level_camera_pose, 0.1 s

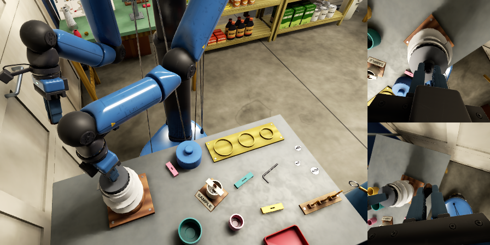R -398 486 401, -13 90 -41, -74 19 64, 15. L -232 582 260, 0 100 0, -84 0 54, 19. Base. Camera 1620, -3 80 60, 100 3 0
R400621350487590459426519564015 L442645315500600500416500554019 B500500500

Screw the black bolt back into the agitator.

R400621350487590459426519564010 L442645315500600500400500507019
